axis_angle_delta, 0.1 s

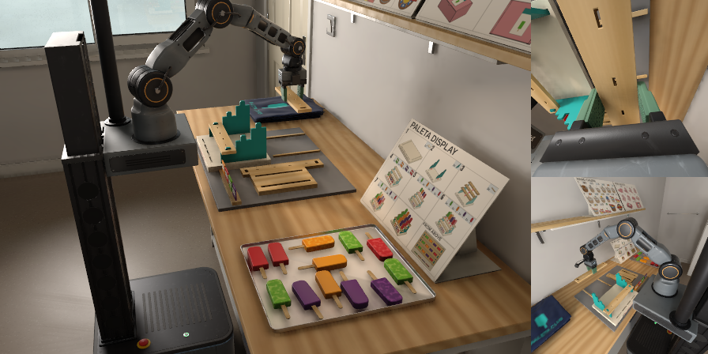R 583 158 212, 0 0 -100, 100 -1 0, 51. Base. Camera 12 -1536 775, 23 86 -45, 96 -27 -1

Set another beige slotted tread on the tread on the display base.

position: -5.2 0.1 0.1; rotation: -0.16 0.98 -0.09 0.3; gripper: 4.1
base: 0.0 0.0 0.0
